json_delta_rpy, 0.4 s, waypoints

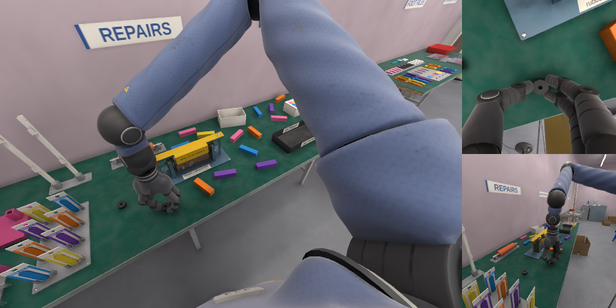R 512 80 791, 0 1 -100, -26 -96 -1, 20, tips 0 -22 176, 15 21 177, -15 20 177. Base. Camera 132 -32 1371, 66 -26 -71, -36 -93 0

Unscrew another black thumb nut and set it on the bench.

{"arm": {"position": {"x": 0.4, "y": -0.2, "z": 0.4}, "rotation": {"roll": 0.1, "pitch": 0.0, "yaw": 0.0}, "grip": 0.04, "thumb": {"thumb_x": 0.0, "thumb_y": 18.4, "thumb_z": -7.3}, "index": {"index_x": 0.0, "index_y": -15.2, "index_z": -5.4}, "middle": {"middle_x": 0.0, "middle_y": -12.3, "middle_z": -4.2}}, "base": {"forward": 0.0, "left": 0.1, "turn_left": 0.0}}
